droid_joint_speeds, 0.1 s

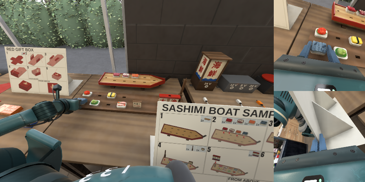R joints -47 116 17 82 -13 101 -96, 337 -363 907, -46 77 -44, 83 21 -51, 3. L joints 115 117 -137 129 -163 38 62, 390 479 804, 80 21 -56, 25 -97 0, 51. Torso joints 280. Base. Head 20 40. Camera 110 29 1219, 73 26 -64, 34 -94 0

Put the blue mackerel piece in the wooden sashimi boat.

[0.00, 0.00, 0.00, 0.00, 0.00, 0.00, 0.00, 1.00, -0.32, 0.04, 0.71, 0.23, 0.60, 0.20, -0.34, 0.64, 0.000, 0.000, 0.000, 0.00, 0.00, 0.00]
